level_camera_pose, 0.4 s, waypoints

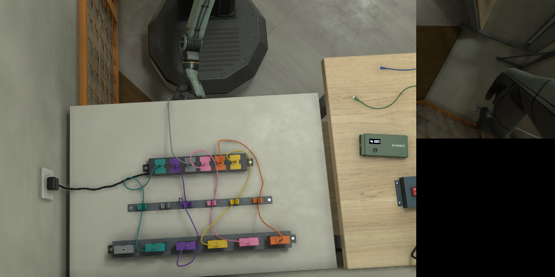R -102 1728 460, -62 32 -72, 76 -1 -65, 10, tips 22 36 128, 23 77 131, 8 52 90, -14 48 80. Base. Camera 2269, 0 98 20, 100 0 0
R474932365438532428576499435010t500500500i500500500m500500500r500500500 B500500500

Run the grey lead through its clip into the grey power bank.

R474930365438531428576499435010t500499501r500500499
